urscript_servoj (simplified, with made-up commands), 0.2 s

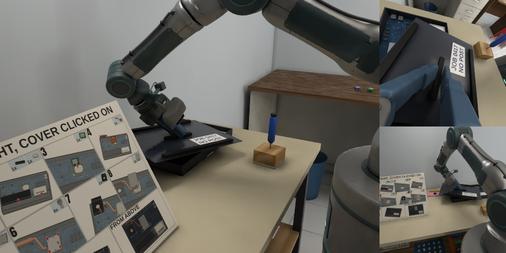R joints -14 55 75 -32 81 -48, 611 5 91, -29 -62 -73, -95 29 13, 12. Torso joints 161. Base. Camera 65 802 471, 51 -79 -35, -84 -54 -1
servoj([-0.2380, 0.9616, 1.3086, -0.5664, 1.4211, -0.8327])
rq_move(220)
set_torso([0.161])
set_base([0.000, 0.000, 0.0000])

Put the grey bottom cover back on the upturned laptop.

servoj([-0.2123, 0.9635, 1.3350, -0.7130, 1.3517, -0.9351])
rq_move(255)
